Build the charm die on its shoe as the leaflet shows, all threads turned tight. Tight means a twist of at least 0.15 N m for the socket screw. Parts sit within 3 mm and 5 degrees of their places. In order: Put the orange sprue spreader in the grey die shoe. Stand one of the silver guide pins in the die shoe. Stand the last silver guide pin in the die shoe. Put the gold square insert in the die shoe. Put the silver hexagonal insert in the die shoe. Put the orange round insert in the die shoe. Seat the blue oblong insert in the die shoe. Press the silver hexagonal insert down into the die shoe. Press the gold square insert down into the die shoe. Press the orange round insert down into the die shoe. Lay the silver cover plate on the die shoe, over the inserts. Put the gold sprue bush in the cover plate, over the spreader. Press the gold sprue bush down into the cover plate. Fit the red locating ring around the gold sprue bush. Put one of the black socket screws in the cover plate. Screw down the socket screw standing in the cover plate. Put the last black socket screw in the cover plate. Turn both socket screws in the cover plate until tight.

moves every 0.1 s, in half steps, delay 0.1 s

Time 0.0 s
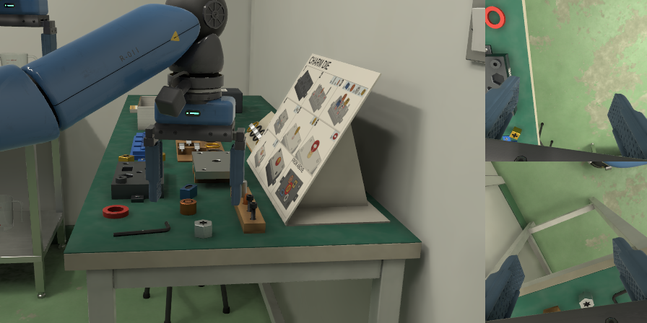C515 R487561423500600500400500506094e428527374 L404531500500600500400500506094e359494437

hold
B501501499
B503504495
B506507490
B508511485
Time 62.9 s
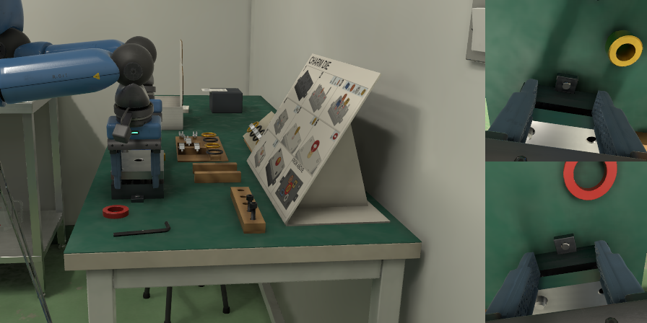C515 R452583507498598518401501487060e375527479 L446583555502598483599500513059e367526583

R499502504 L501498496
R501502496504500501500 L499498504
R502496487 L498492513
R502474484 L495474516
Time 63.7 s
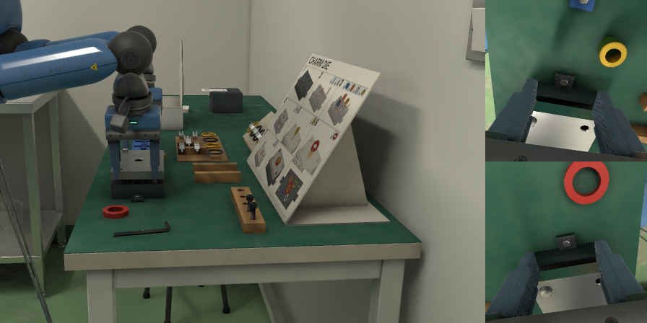C515 R452577503498598520401500488060e375527479 L446578558503598480599500515059e366527584

R490496477492534504500 L520496527514468505491
R490500477490534503500 L518500526514468505500
R491500476490536503500 L518500526512468504496
R490500477490536503500 L518500526512468504500
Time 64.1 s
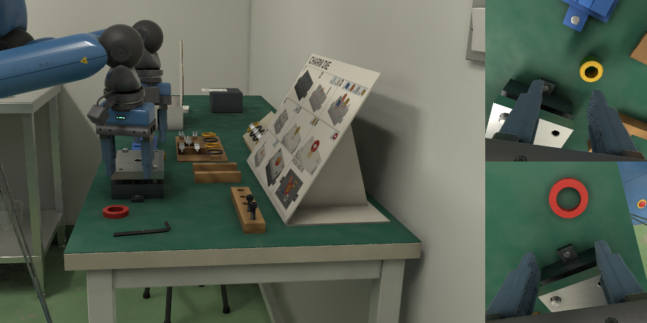C515 R450575498501599514401499516060e371527478 L450575565503600491592501539048e370526583

R487502478490534503500 L516502525512468504500
R490504477490534503500 L511508518509476504500
R493504480490536503500 L506514512506486502500
R493506482490534503500 L504510505
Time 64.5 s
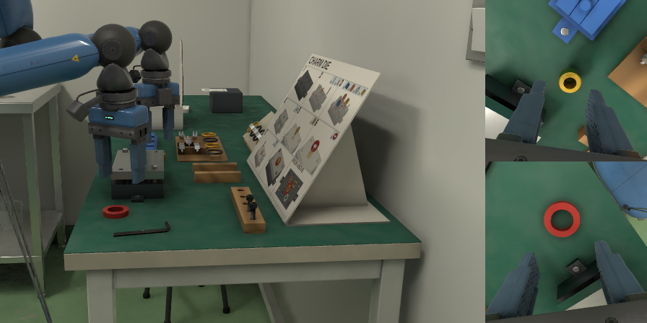C515 R448576492501600506409499542060e369527478 L453576570501600499581500558044e374525582

R492512484490532503500 L502504501500498500497
R491528486494520501500 L500500500500500500497
R491538488
R495528494
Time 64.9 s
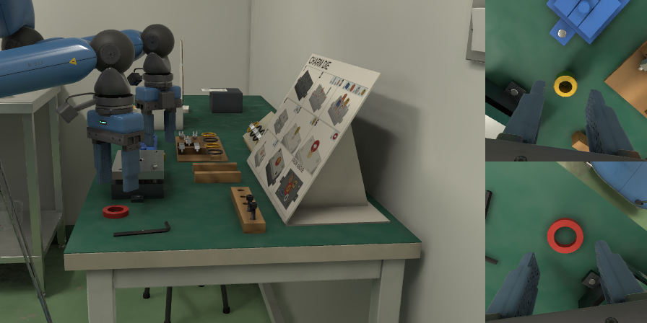C515 R447578489501600500420500561060e367527477 L454578571500600500579500561044e375525582

hold
hold
hold
hold
hold
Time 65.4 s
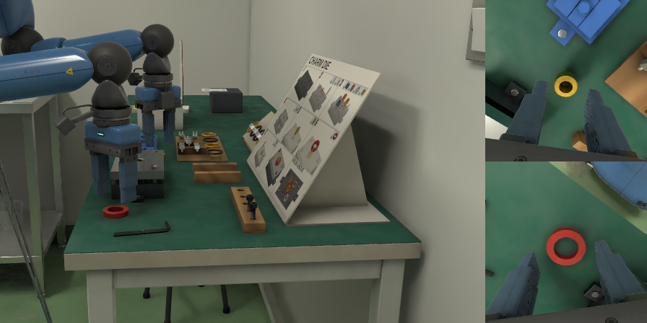C515 R446583488501600500421501561060e366527477 L454578570500600500580499561041e375525582

L500520500
L500542500
L500544500
L500532500
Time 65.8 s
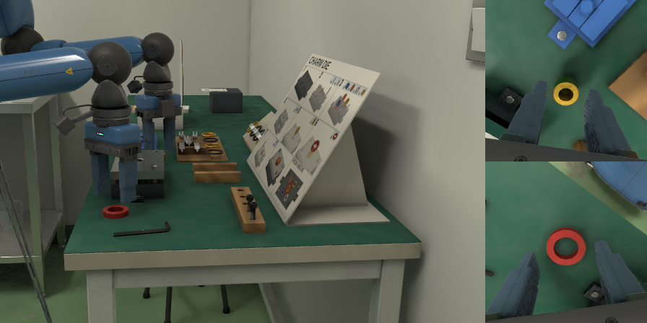C515 R446583488501600500421501561060e366527477 L454584571500600500580500561041e375525582

L500516500
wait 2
L500500500500500500460
L500500500
hold
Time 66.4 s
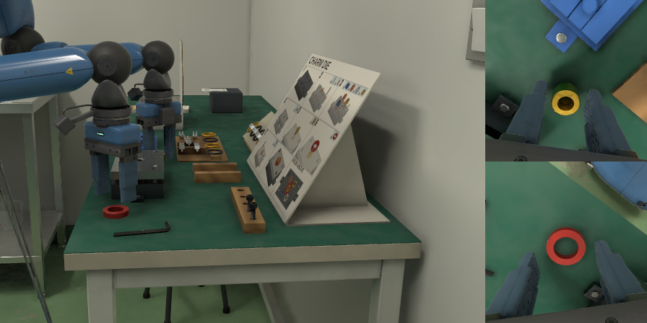C515 R446583488501600500421501561060e366527477 L454587570500600500580500561041e375525582

hold
hold
hold
L500496500
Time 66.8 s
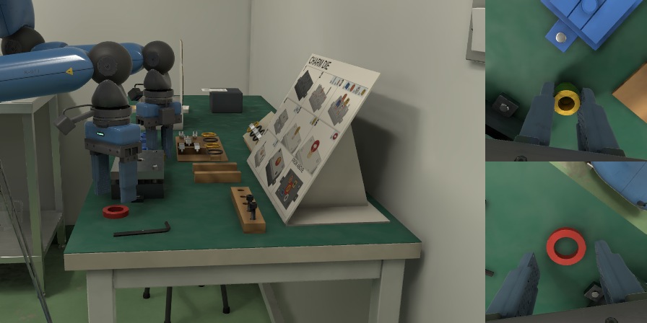C515 R446583488501600500421501561060e366527477 L454587570500600500580500561026e375525582

L498480499500492500500
L498460499500484500500
L499440494500476500500
L500430487500468500500
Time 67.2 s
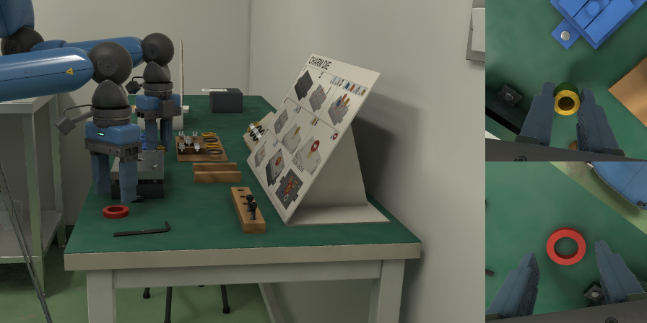C515 R446583488501600500421501561060e366527477 L454581570500600500574499567026e375525582

L497440470500466500500
L493456452500464500500
L490474433500464500500
L490490420499466502500
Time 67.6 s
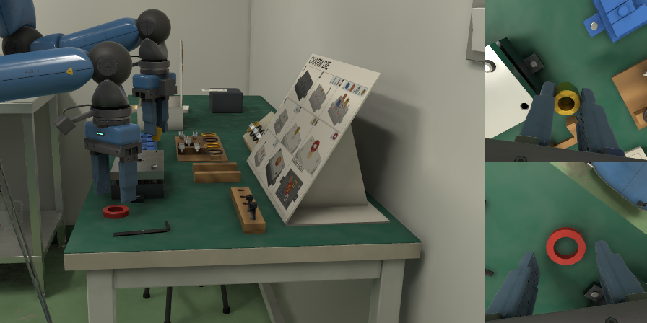C515 R446583488501600500421501561060e366527477 L453570564501600501557499582026e376525581

L489498412497466500500
L488500409498464499500
L489498412498464499500
L489500417498466499500
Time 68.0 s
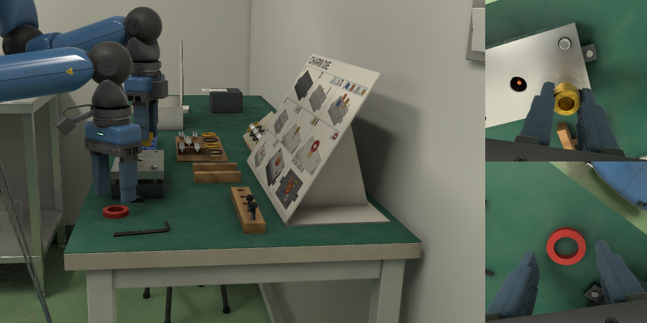C515 R446583488501600500421501561060e366527477 L451569543500600501530499596026e378524576

L492510437499476502500
L496516462499486502500
L498512483498492499500
hold
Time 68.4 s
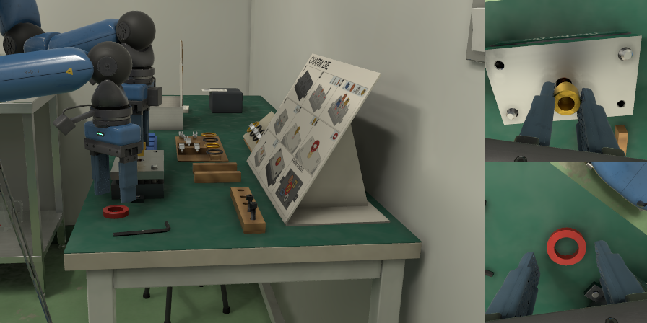C515 R446583488501600500421501561060e366527477 L449571531500600501514499599026e381523571

hold
hold
L500504500
L500508500
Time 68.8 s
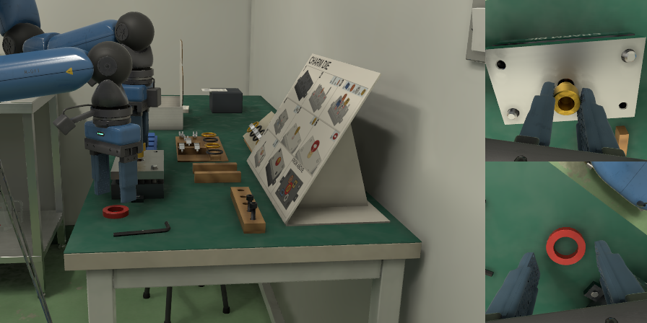C515 R446583488501600500421501561060e366527477 L449571531501600500513500599026e380523571

L500508500
L500510500
L500514500
L500516500
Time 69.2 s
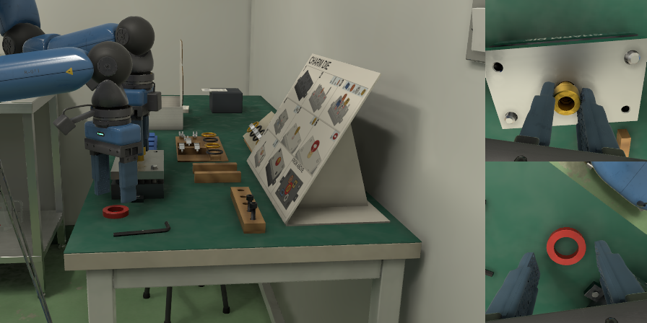C515 R446583488501600500421501561060e366527477 L449573531501600500513500599026e380523571

L499514502
hold
hold
R503500500
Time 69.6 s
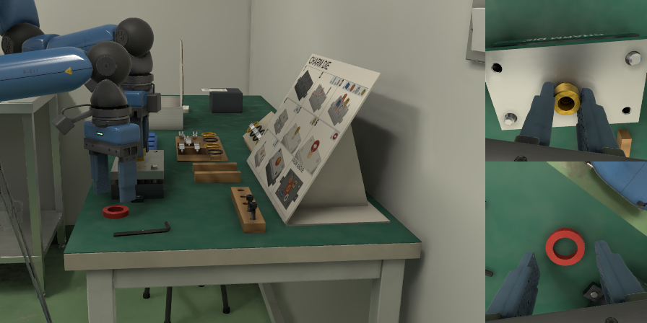C515 R446583488501600500421501561060e366527477 L449574531501600500513500599026e380523571

hold
L500508500
L500504500502500501510
L500504500502500501508
hold
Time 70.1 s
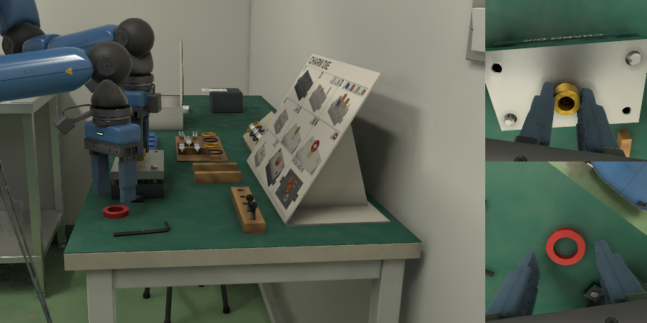C515 R446583488501600500421501561060e366527477 L449574531501600500513500599026e380523571

hold
hold
hold
L499496502
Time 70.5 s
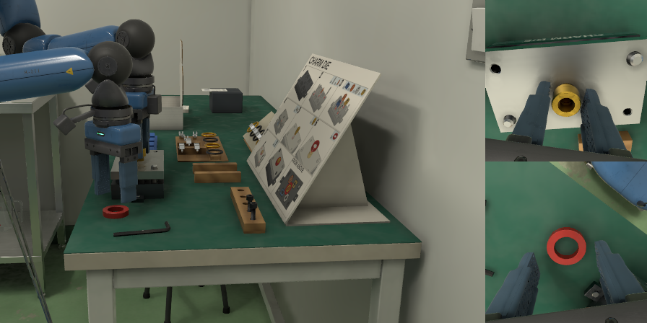C515 R446583488501600500421501561060e366527477 L449575531500600501513499599034e380523571

L499488502
L500480500
L500478500
L498478499
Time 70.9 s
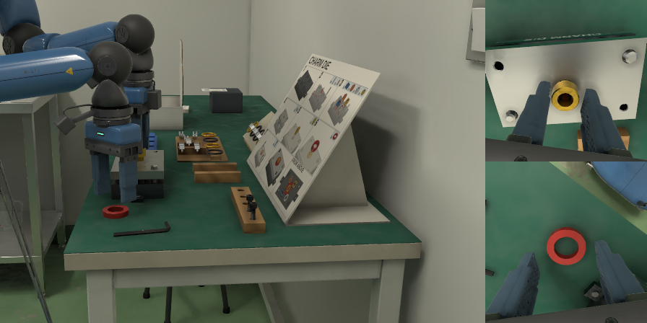C515 R446583488501600500421501561060e366527477 L449572531501600501513499599034e381523571

L500486500
L500496500
hold
L500500500500500500475
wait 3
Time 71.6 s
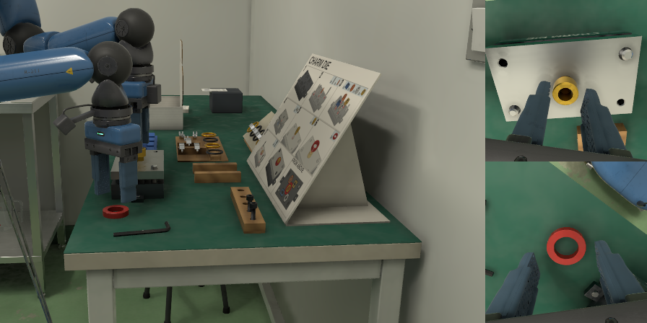C515 R446583488501600500421501561060e366527477 L449569531500600501513499599034e381523571

hold
hold
L500502500
L500514500
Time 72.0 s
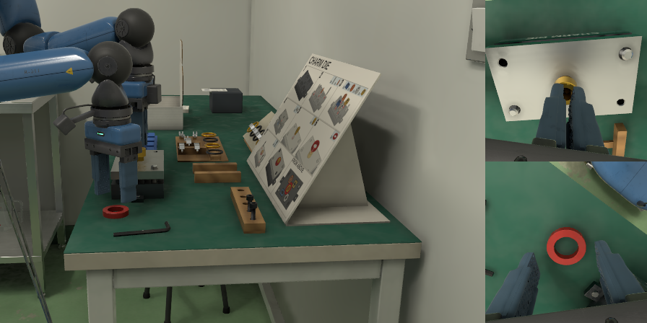C515 R446583488501600500421501561060e366527477 L449569531500600501513499599009e381523571

L500526500
L499526502
L499528502
L499532502
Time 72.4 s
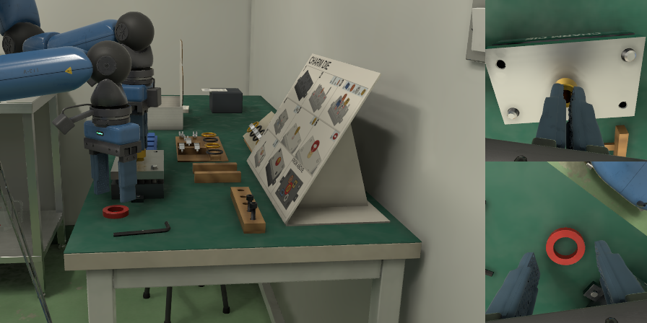C515 R446583488501600500421501561060e366527477 L449571531501600501513499599009e381523571

L499536502
L499536502
L499534502
hold
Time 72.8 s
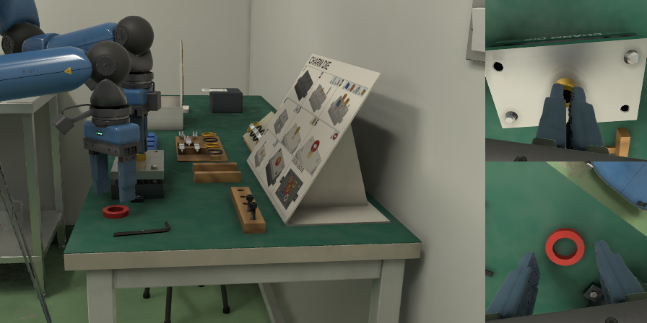C515 R445583488501600500421501561060e366527477 L449573531501600501513499599009e381523571

hold
hold
R506520499
R506538499
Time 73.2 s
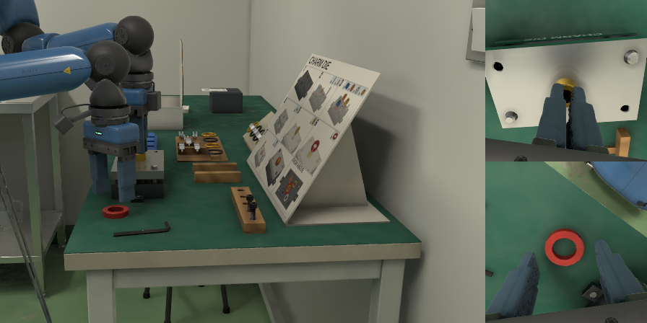C515 R445583488501600500421501561060e366527477 L449573531501600501513499599009e381523571

R504538498
R506528499
R506516499
hold
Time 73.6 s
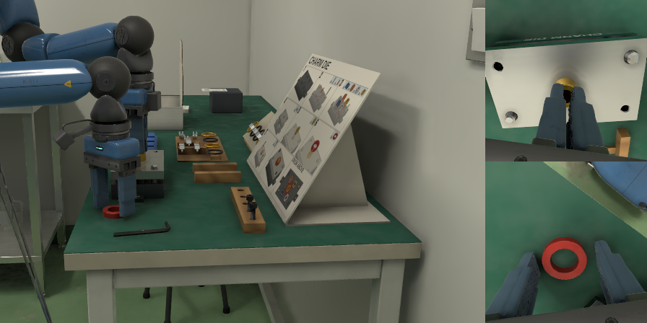C515 R445590488501600500421501561060e366527477 L449573531501600500513499599009e381523571

hold
R503502500502500501460
R503502500502500501460
R506502499499500502460
hold
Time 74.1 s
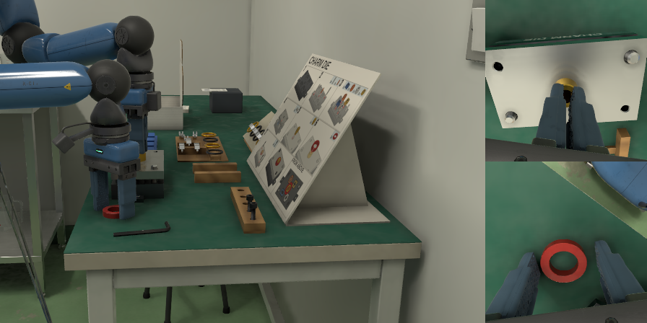C515 R445590488501600501421500561060e366527477 L449573531501600500513499599009e381523571

hold
R503502500502500501460
R504498498500502500490 L499530502
R504480498500508500490 L499514502
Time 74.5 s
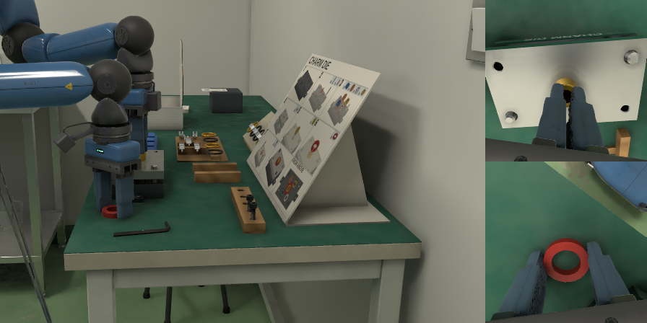C515 R445590488501600500421501561044e367527477 L449573531501600500513499599009e381523571

R504456501500516500490 L498494506
R505432504500524500500 L498480529499492502500
R500416510500530500500 L500470557498482499504
R500424527500534500500 L499482582500474500500
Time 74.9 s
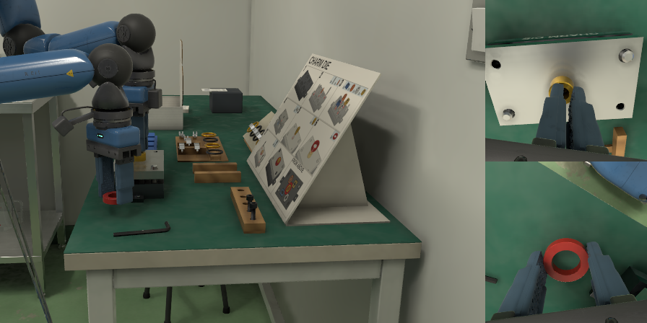C515 R446581488501600500428501570044e366527477 L449571533500600500511500599009e380523572

R501444548502536501500 L500494594500470500507
R505468571502536501500 L500502597500468500500
R509488589502534501500 L503504597500468500509
R510498597502534501500 L506504596500470500500
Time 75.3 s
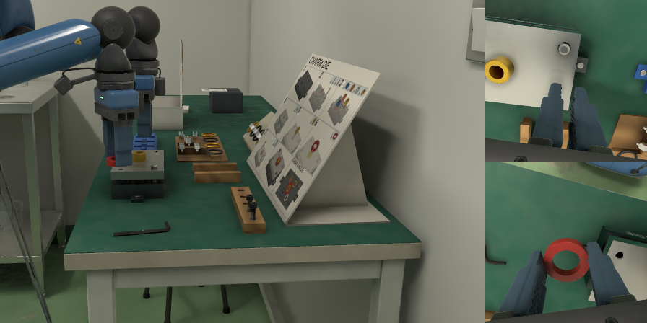C515 R446569496501600500447500585044e371527478 L449569550500600500492500600013e375525579

R509500602500536500500 L503504597502470501503
R506502602500536500500 L501502596503470500500
R506502596502534501500 L499502592503470500500
R505510571503524500500 L499502574501476498500
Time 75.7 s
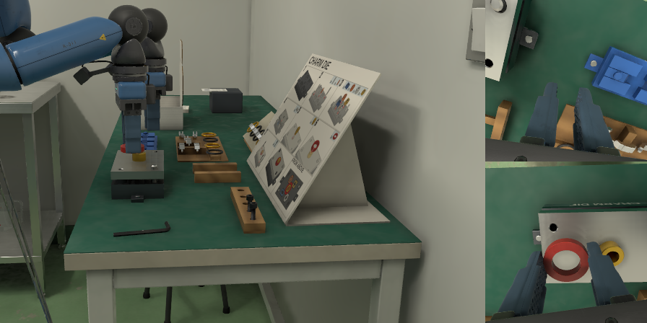C515 R448568517500600499471501596044e379526483 L450569571500600500469500595021e372526583

R505518544503514500500 L501502553500484500500
R501514518 L501500526502492501500
R499504504500502500500
hold
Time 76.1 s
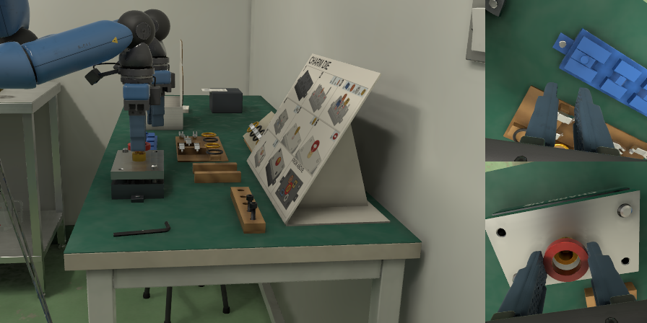C515 R449570531500600500487500599044e383525487 L450570586500600500454500589021e371526585

hold
R500506500
R500510500500498500500
R500510500500484500500
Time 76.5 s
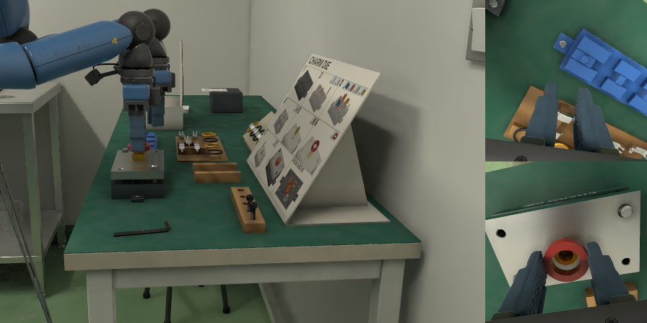C515 R449571531500600500487500599044e383525487 L450570586500600500454500589021e371526585

R500508500500470500500
R498508499500464500500
R498508499500468500500
R500510500500494500500
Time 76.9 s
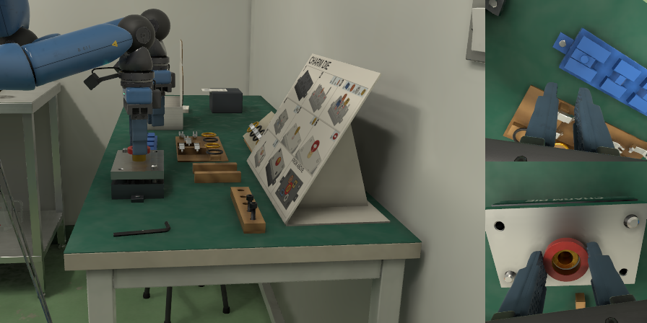C515 R449572531500600500469500595044e383525487 L450570586500600500454500589021e371526585

R500506500500522500500
R500502500500534500500
R500502500500534500500
R500510500500522500500
